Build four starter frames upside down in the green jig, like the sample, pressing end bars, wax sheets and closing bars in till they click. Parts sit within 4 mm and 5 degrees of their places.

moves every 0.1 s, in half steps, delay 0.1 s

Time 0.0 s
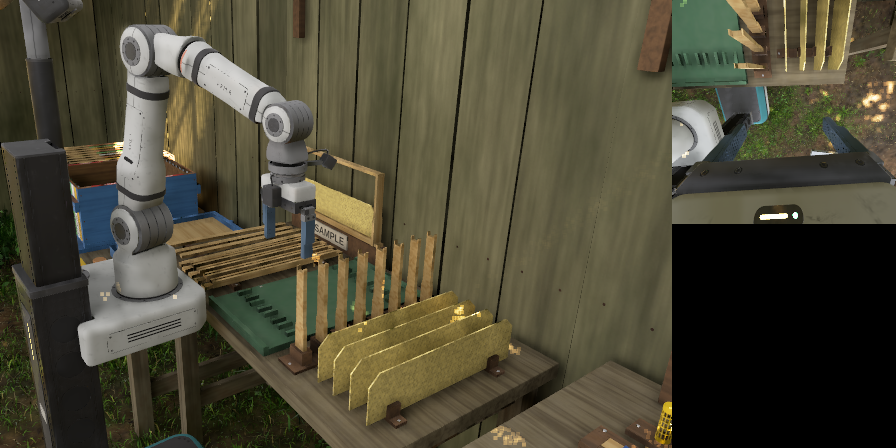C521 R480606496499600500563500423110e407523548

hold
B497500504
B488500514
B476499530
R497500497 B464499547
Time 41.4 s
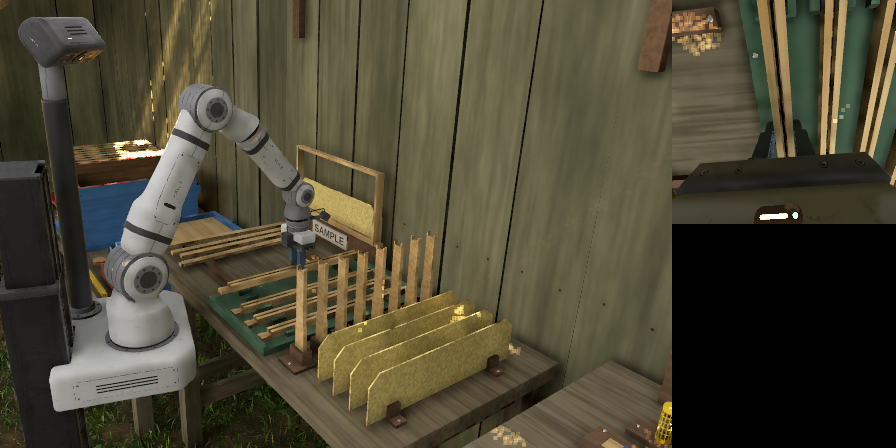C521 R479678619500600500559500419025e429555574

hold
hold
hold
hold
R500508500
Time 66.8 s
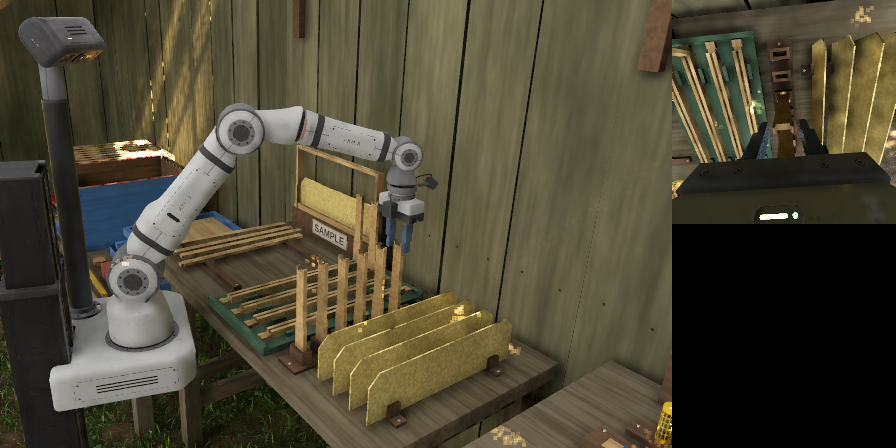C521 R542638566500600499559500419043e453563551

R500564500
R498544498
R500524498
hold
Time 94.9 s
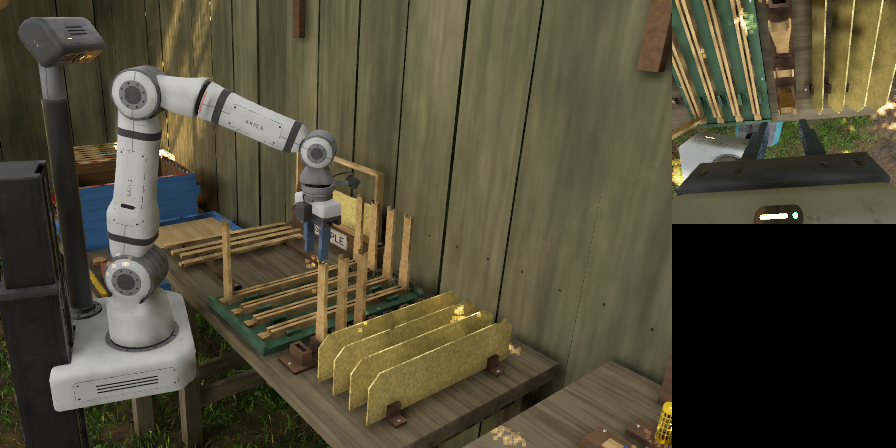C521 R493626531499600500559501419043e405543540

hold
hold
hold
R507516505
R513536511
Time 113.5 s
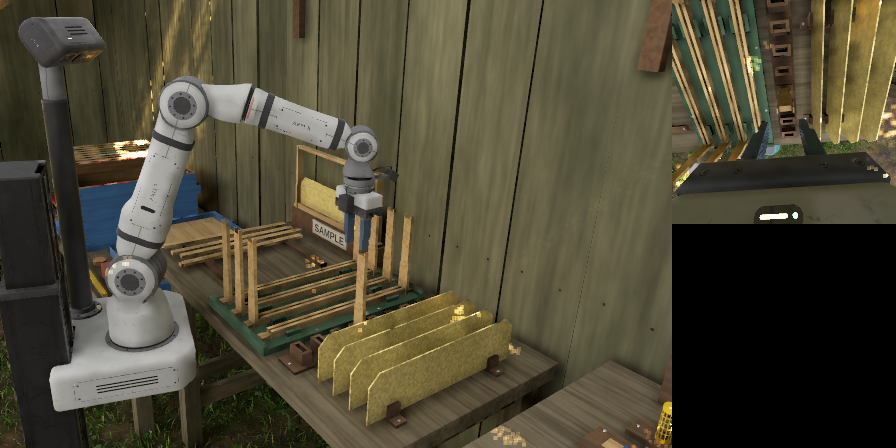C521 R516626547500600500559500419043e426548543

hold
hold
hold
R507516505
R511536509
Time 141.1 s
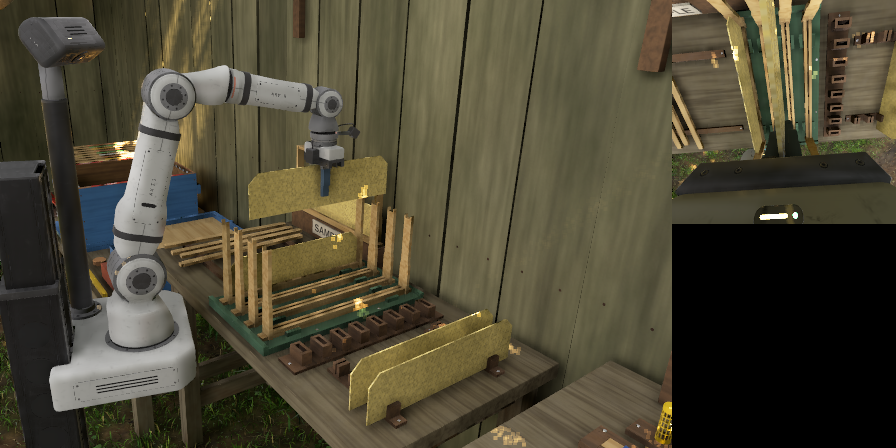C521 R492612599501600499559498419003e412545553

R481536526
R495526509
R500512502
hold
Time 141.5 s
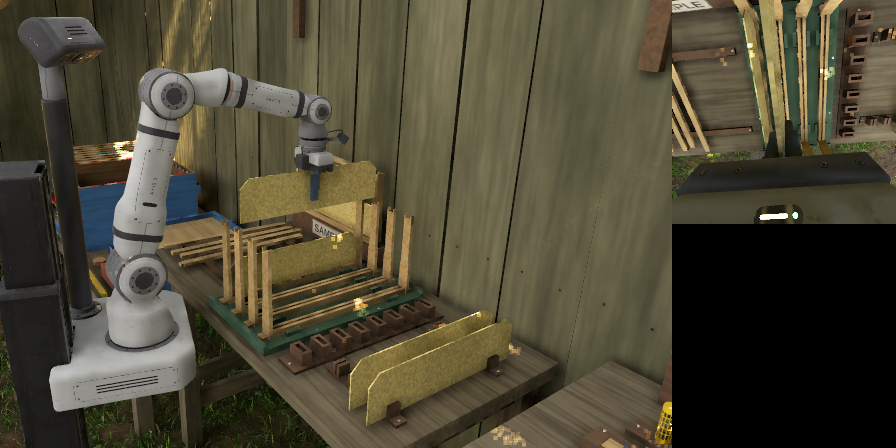C521 R489618604500600499559499419003e412545554

hold
R500498500
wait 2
R500516500
R500534500
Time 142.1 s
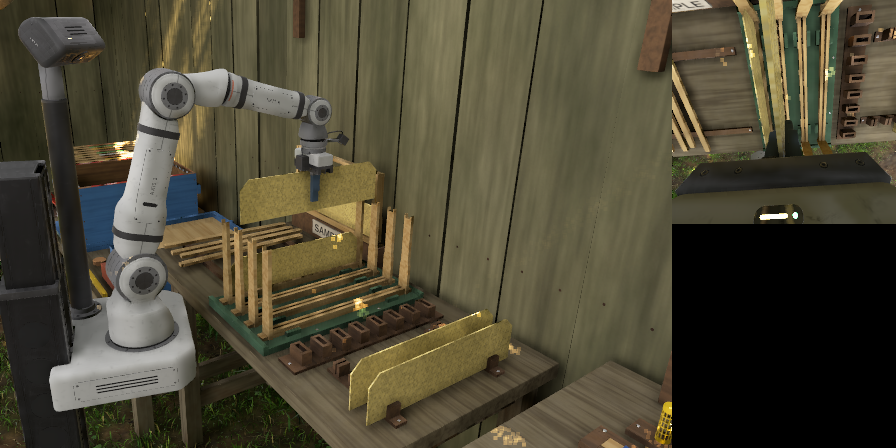C521 R489618604500600499559499419003e412545554

R500546500
R500548500
R500560500
R500576500
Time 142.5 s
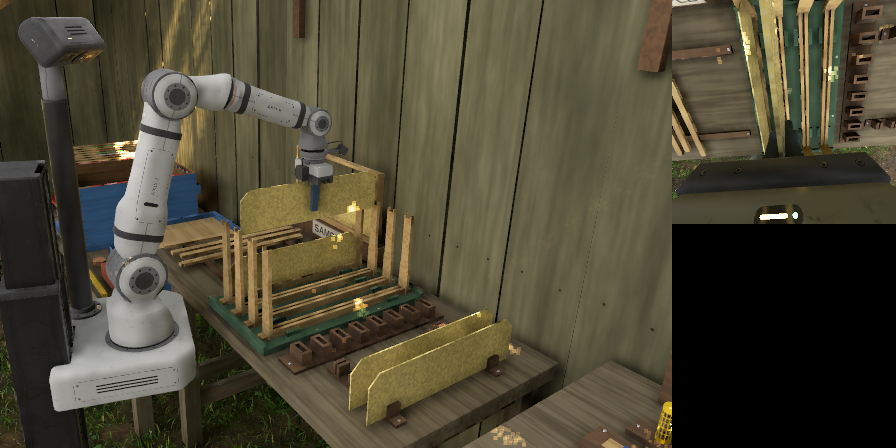C521 R489627604500600499559499419003e414545556

R500594500
R500602500
R500606500
R500606500
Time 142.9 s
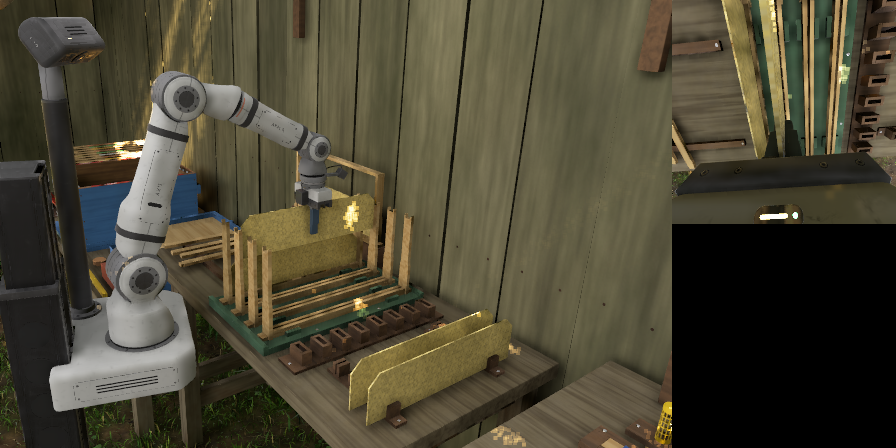C521 R489649605500600499559499419003e420548560

R500604500
R500596500
R500574500
R500550498
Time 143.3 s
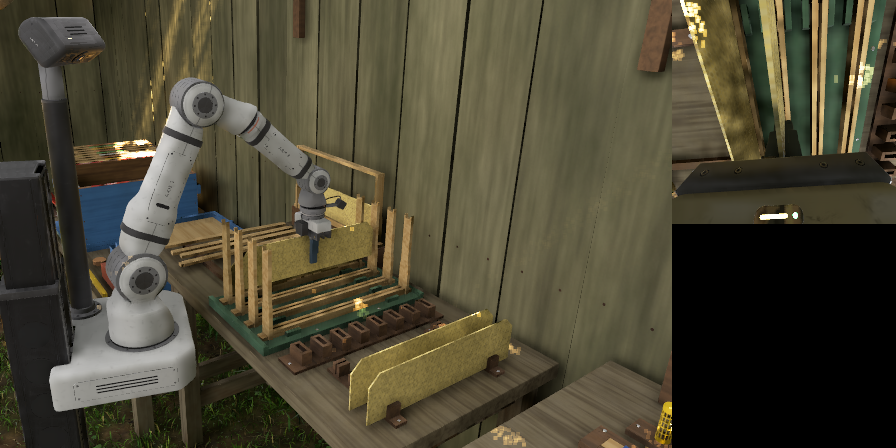C521 R489667605500600499559499419003e428552565

R500524498
R500510500
hold
hold
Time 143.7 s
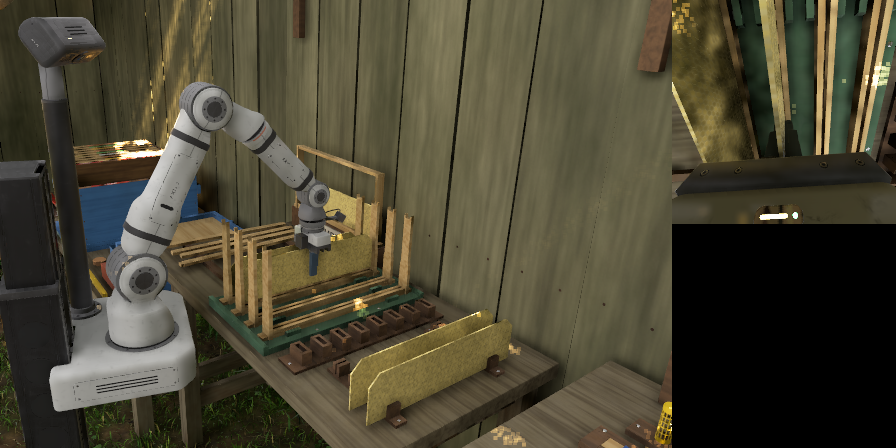C521 R489672605500600499559499419003e430553566

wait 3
R500502500
R498506500
R498510500
R500512500
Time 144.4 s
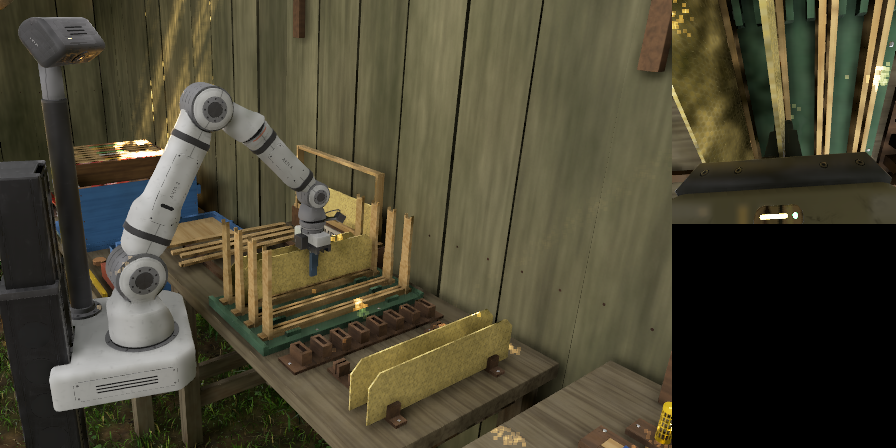C521 R489672605500600499559499419003e430553566

R500512500
R500512498
R500512500
R500514500
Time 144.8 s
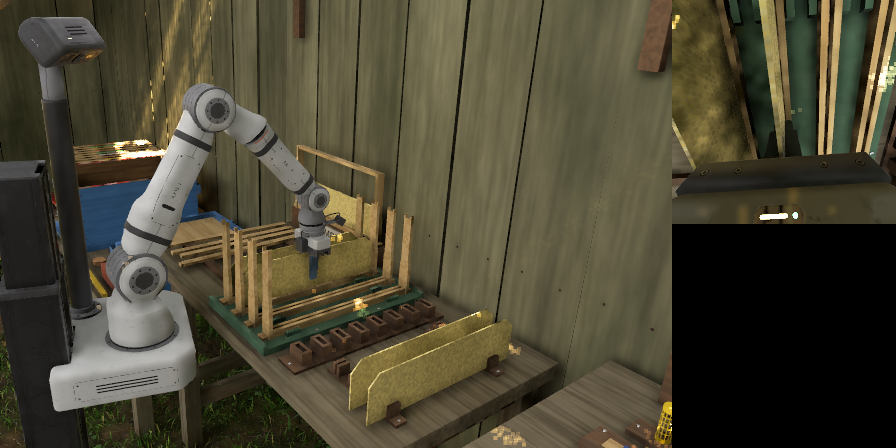C521 R489675605500600499559499419003e432554567

R500514500
R500518500
R500520500
R500522500
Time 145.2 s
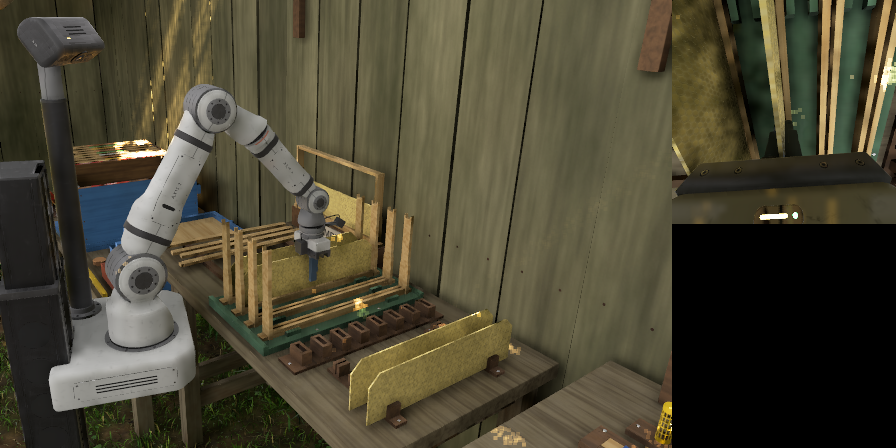C521 R489676605500600499559499419003e432554568

hold
hold
R500514500500500500522
R500506500
R500504500
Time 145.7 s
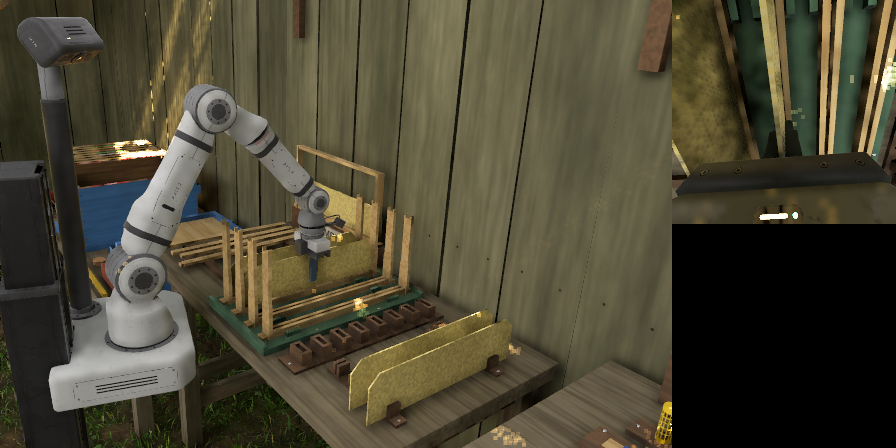C521 R489676605500600499559500419012e432554567

hold
hold
hold
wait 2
R500478500
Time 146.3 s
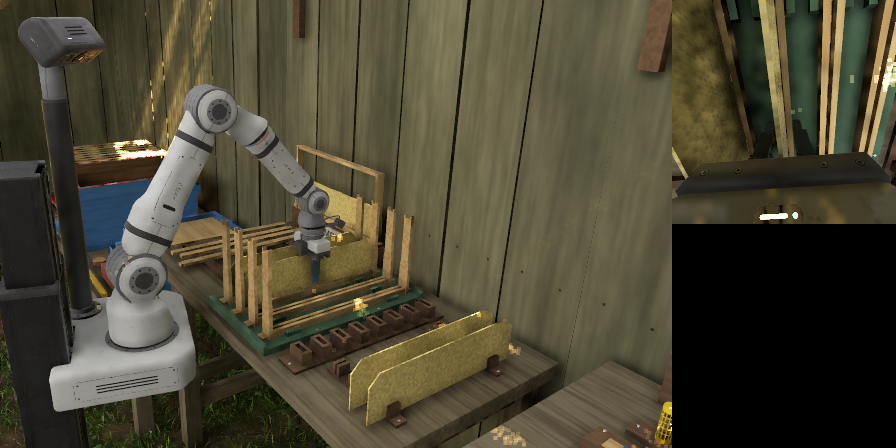C521 R489676604500600499559499419025e432554567

R500452502
R500420500
R502404498
R509400489
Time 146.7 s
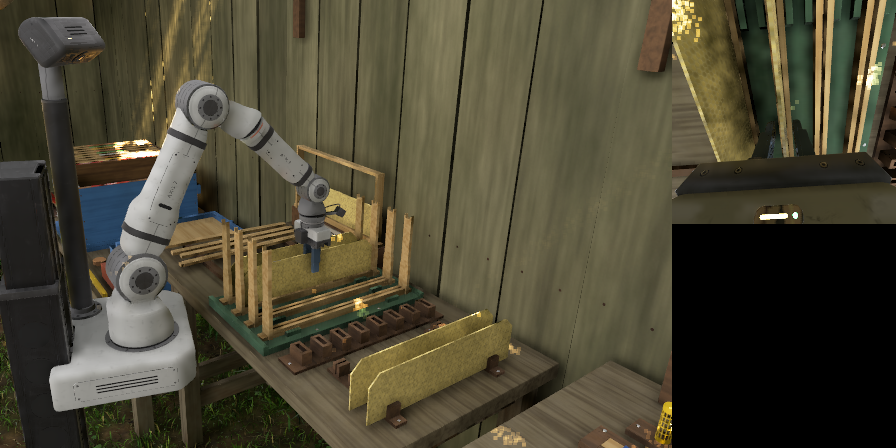C521 R489663604500600499559499419025e426550563

R520412478
R541438455
R559460435
R571478420
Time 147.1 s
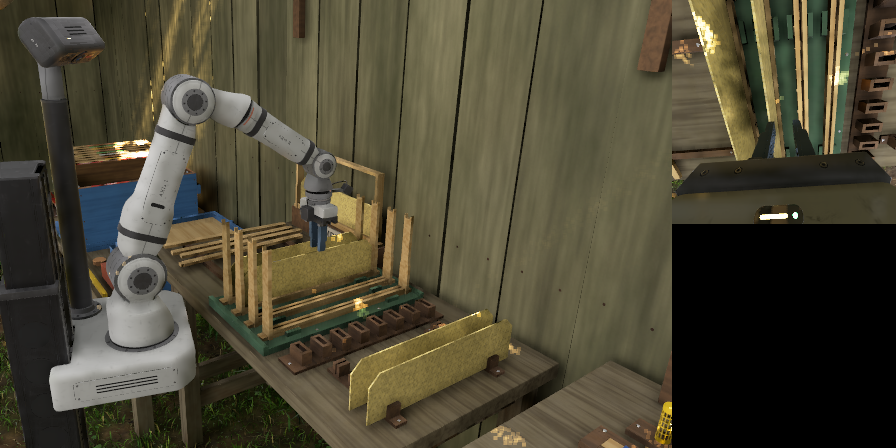C521 R496649596500600500559500419025e423548558

R575484415
R577486415
R577484415
R577486415
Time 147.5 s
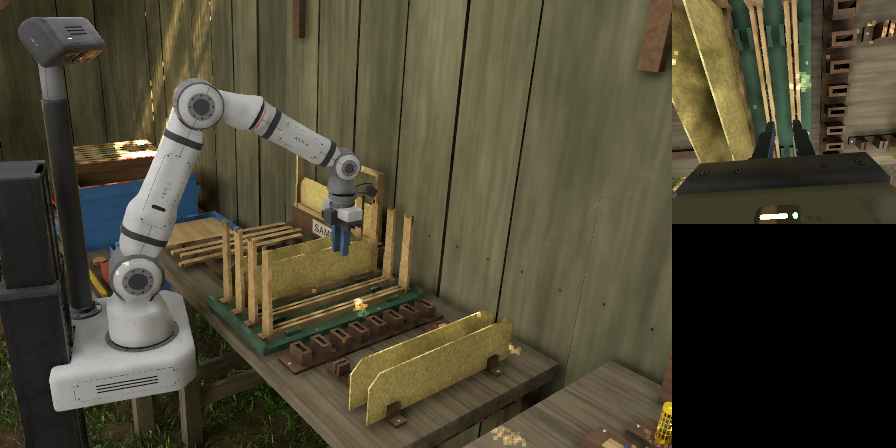C521 R511646580500600500559500419025e430550553

R577486415
R577486415
R575484415
R573484417
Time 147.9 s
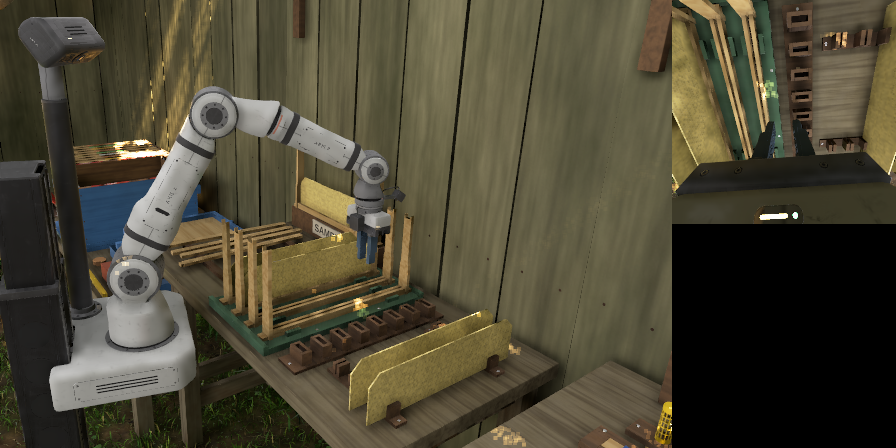C521 R526642563499600500559500419025e440554549

R568486424
R554490440
R537494458
R520496478
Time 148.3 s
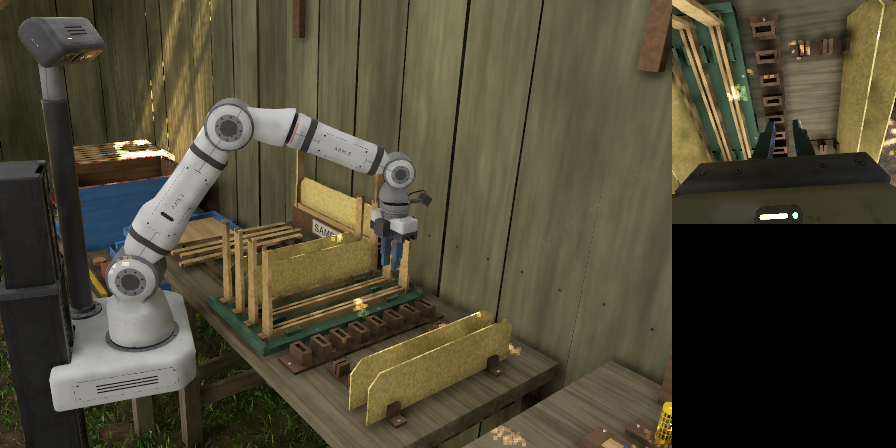C521 R538640550499600500559500419025e448559545

hold
hold
hold
R500500500
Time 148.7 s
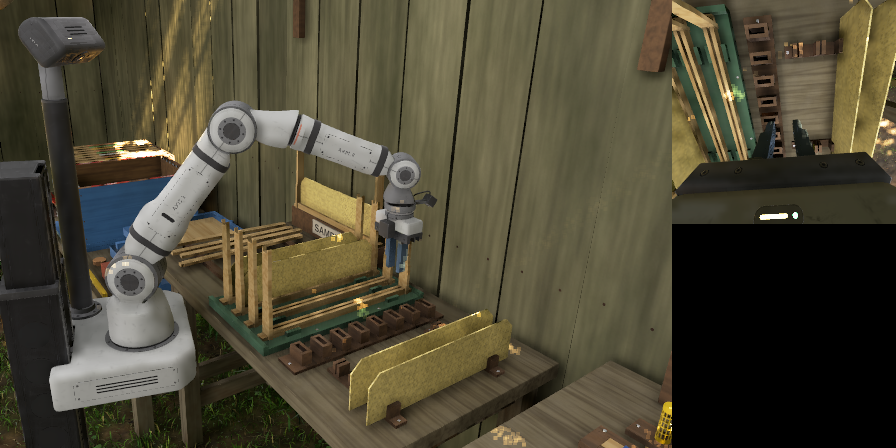C521 R539640549500600499559500419025e449559544

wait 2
R508506483
R518512462
R529520434
R535526420
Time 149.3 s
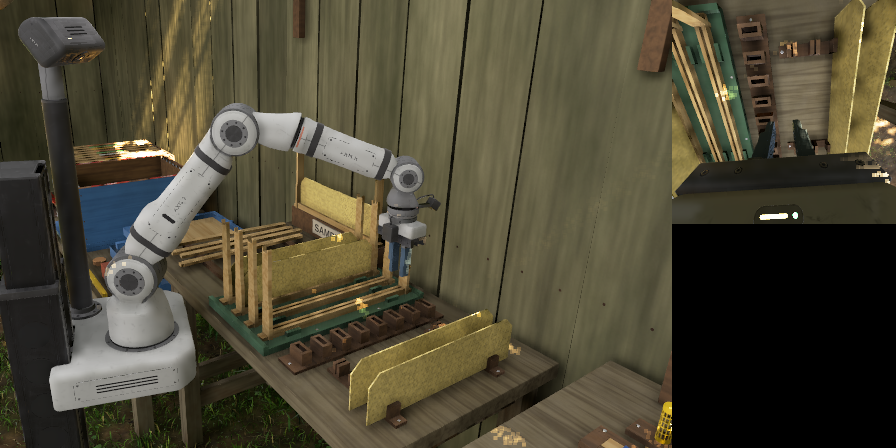C521 R543643540500600499559500419025e452562542

R540530409
R544532405
R544534405
R540538411
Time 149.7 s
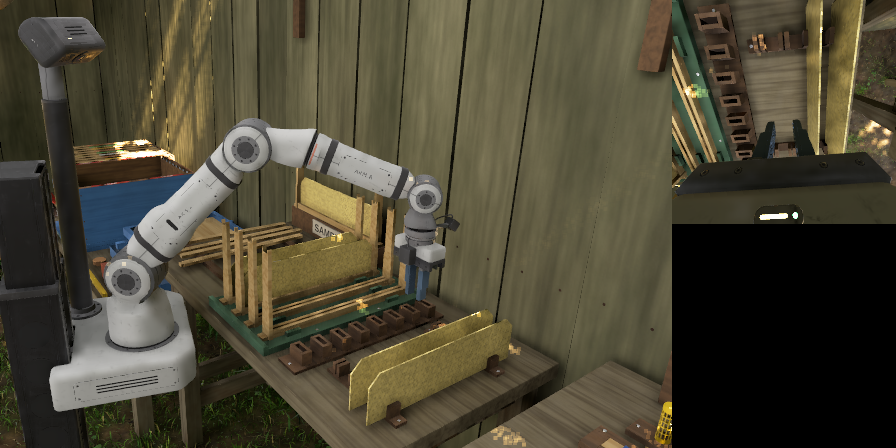C521 R550648524499600500559500419025e461569534

R530550430
R521564451
R509578477
R503586492
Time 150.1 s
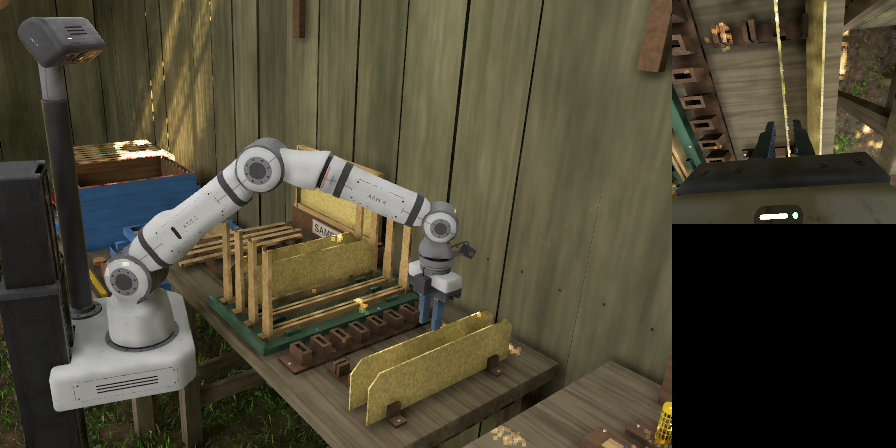C521 R555661513499600500559500419025e467577528

R500588500
R500584500
R500570500
R500550502
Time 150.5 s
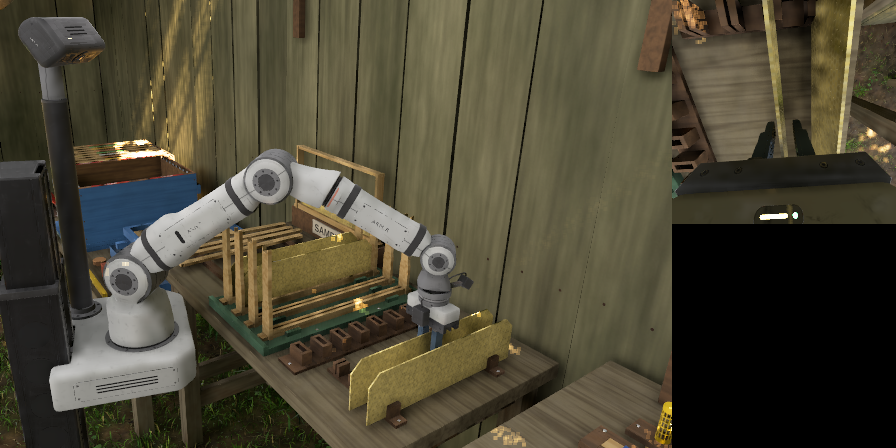C521 R555678513499600500559500419025e471582527

R500526500
hold
hold
R498498500500500500476
hold
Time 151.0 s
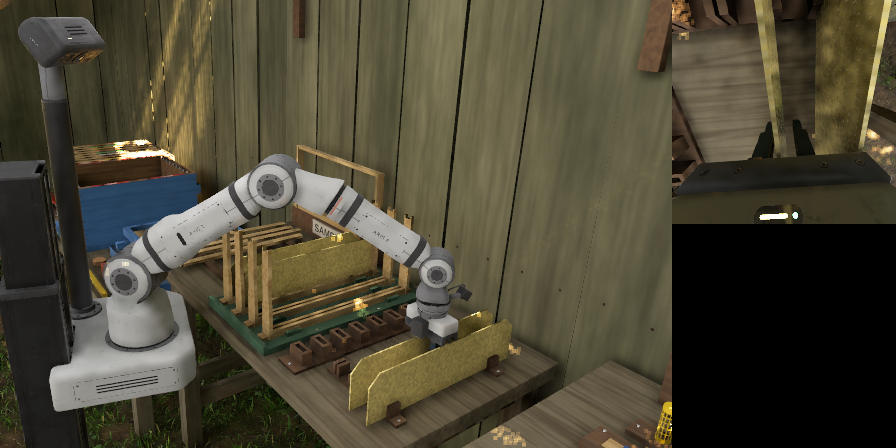C521 R555681513500600500559500419025e472583527

hold
hold
hold
hold
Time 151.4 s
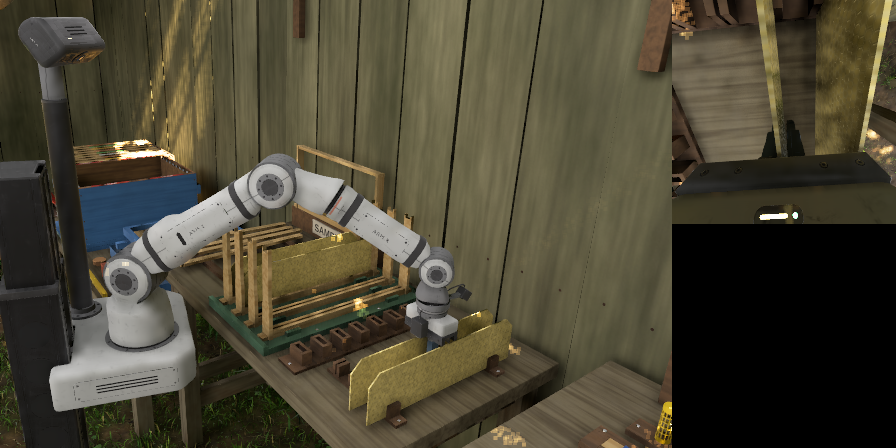C521 R555681513499600500559500419003e472583527

hold
hold
R500476500
R500452500
R498418502
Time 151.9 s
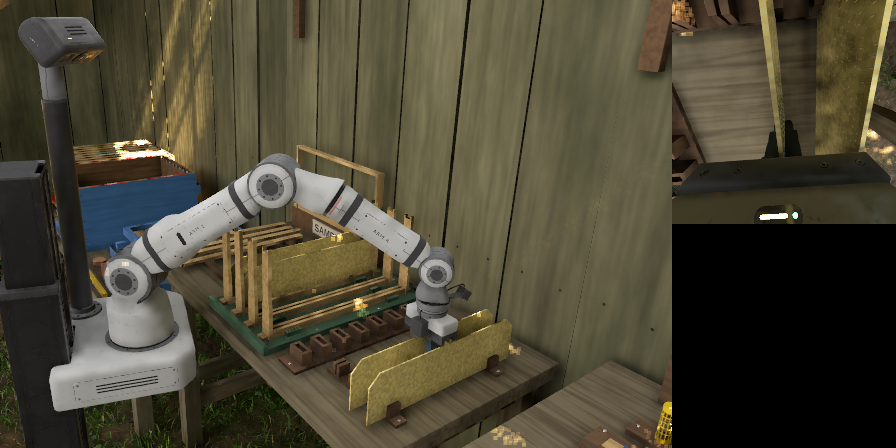C521 R555677513499600500559500419003e471582528

R493402509
R483394526
R469400544
R456412559
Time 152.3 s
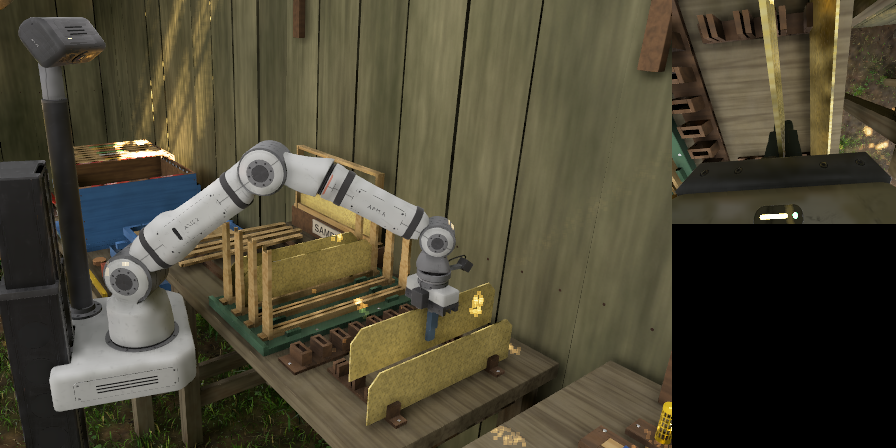C521 R553660516500600499559500419003e464572531

R451420566
R448426572
R448428572
R446428573
